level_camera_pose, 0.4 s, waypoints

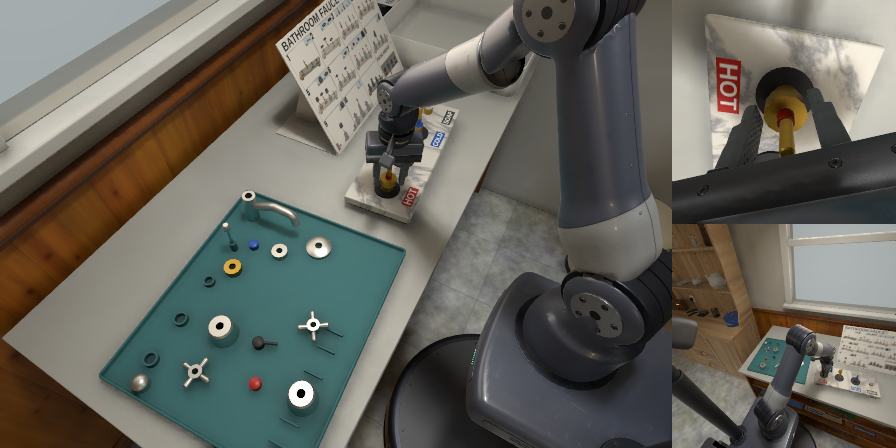R 105 676 618, -1 100 1, -100 -1 -1, 44. Base. Camera 749, -1 81 59, 100 2 0
R526669404499600501400499499044 B500500500

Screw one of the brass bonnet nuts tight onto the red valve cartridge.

R526669405499600500405499469000 B500500501
